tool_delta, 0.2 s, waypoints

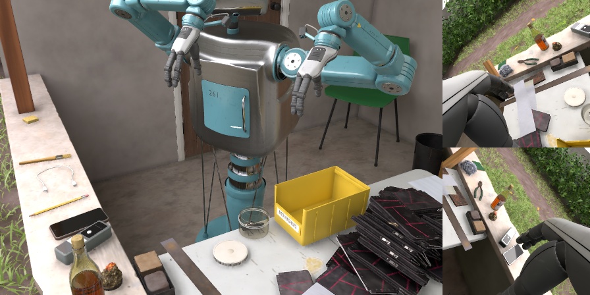R -105 397 1197, 0 100 0, -56 0 -83, 96, tips 15 -12 123, 21 106 124, 4 106 125. L 209 407 1016, 1 100 0, 55 -1 83, 96, tips 15 20 118, 21 -111 121, 4 -113 122. Camera 816, -1 46 89, 100 1 0

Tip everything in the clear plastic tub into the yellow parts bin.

R500500500500500500500 L505476550500498497500t500496502i500503501m500502501
